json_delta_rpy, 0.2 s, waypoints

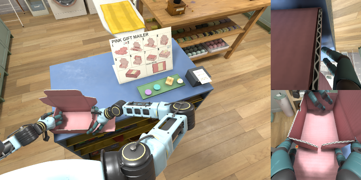R 393 -76 828, 15 73 -67, 98 -19 1, 112, tips 19 -65 131, 19 88 117, -19 62 132, -19 -64 132. L 478 109 834, 66 -30 -69, 34 94 -8, 19, tips 19 21 131, 19 -13 132, -19 -13 131, -19 28 134. Base. Camera 26 -212 1627, 53 -17 -83, -27 -96 2

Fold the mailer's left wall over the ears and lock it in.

{"right": {"position": {"x": 0.1, "y": 0.0, "z": -2.7}, "rotation": {"roll": -0.1, "pitch": 0.7, "yaw": 0.0}, "thumb": {"thumb_x": -0.1, "thumb_y": 3.0, "thumb_z": 1.3}, "index": {"index_x": 0.0, "index_y": -6.7, "index_z": 4.4}, "middle": {"middle_x": 0.0, "middle_y": 4.8, "middle_z": -1.6}, "ring": {"ring_x": 0.0, "ring_y": -0.1, "ring_z": -0.1}}, "left": {"position": {"x": 5.6, "y": -2.0, "z": -0.5}, "grip": 0.09, "thumb": {"thumb_x": 0.0, "thumb_y": 0.1, "thumb_z": -0.2}, "index": {"index_x": 0.0, "index_y": 10.0, "index_z": -5.0}, "middle": {"middle_x": 0.0, "middle_y": -0.4, "middle_z": 0.1}, "ring": {"ring_x": 0.0, "ring_y": -0.7, "ring_z": 0.0}}, "base": {"forward": 0.5, "left": 0.7, "turn_left": 0.0}}
